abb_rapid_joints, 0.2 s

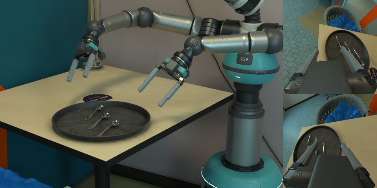R joints 124 68 -134 62 -48 41 173, 567 -486 889, 75 14 -65, -13 -92 -36, 80. L joints 100 1 -99 65 69 -47 77, 607 -154 879, 66 -37 -65, -15 -92 38, 80. Torso joints 51. Camera 1915 533 1386, -83 -46 -32, -48 87 0
T_ROB_R: MoveAbsJ [124.4,67.9,-134.4,62.4,-47.5,40.7,173.3], vmax, fine, tool0;
T_ROB_R: g_MoveTo 79.8;
T_ROB_L: MoveAbsJ [100.0,1.1,-99.2,64.7,69.1,-47.4,77.1], vmax, fine, tool0;
T_ROB_L: g_MoveTo 79.8;
Set_torso [51.3];

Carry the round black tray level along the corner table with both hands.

Stop;
